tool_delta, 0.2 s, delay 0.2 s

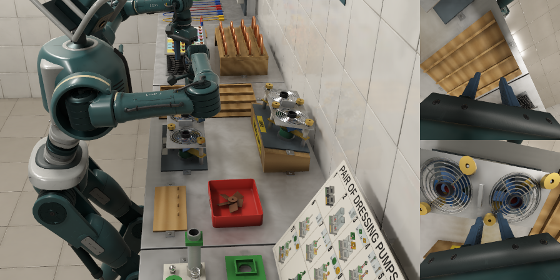R -36 839 1586, 1 100 -2, -43 2 90, 32. L -100 766 1896, -1 100 0, -75 -1 67, 42. Base. Camera 942, 0 51 86, 100 0 0

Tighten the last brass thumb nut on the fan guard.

R500500500500500413468 L500500500
